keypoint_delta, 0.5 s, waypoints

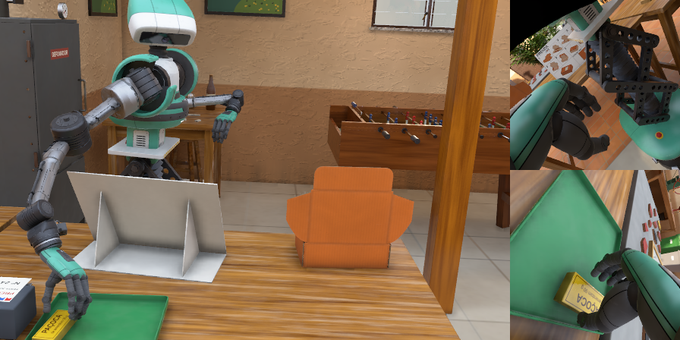R -402 636 1106, -14 92 -36, 98 7 -19, 58, tips 15 10 125, 21 83 126, 4 84 125, -13 83 122, -27 86 109. L -135 493 2308, -11 96 -24, 37 27 89, 38, tips 15 -21 124, 21 -73 126, 4 -74 125, -13 -74 122, -27 -76 110. Base. Camera 1461, 1 26 97, 100 -4 0

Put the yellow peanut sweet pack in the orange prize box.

R500526500504500499495499501t500502500i500497500m500497500r500498500l500497500 L500500500502502505499499497t500500500i500501500l500500500 B500500500
